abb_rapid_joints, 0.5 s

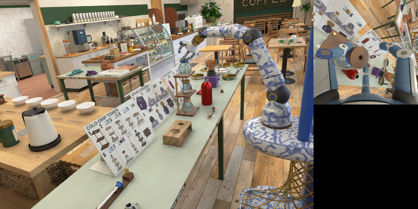R joints 28 23 6 68 -1 40 58, 685 -265 1240, 71 -27 -65, -1 -92 38, 76, tips 0 -46 147, 39 23 147, -40 23 147. Torso joints 513. Base. Camera 84 1285 1535, 46 -81 -36, -89 -45 -12
MoveAbsJ [27.9,22.7,6.2,68.0,-0.6,39.6,57.8], vmax, fine, tool0;
g_MoveTo 76.0;
Set_thumb [0.0,-46.3,146.8];
Set_index [39.1,22.7,146.8];
Set_middle [-40.1,23.4,146.9];
Set_torso [512.8];
Set_base [0.0,0.0,0.0];

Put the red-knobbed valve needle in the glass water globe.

MoveAbsJ [28.0,18.2,5.5,66.8,0.1,46.1,59.4], vmax, fine, tool0;
g_MoveTo 63.9;
Set_thumb [0.0,-39.5,146.8];
Set_index [33.8,19.9,146.9];
Set_middle [-34.2,19.6,146.9];
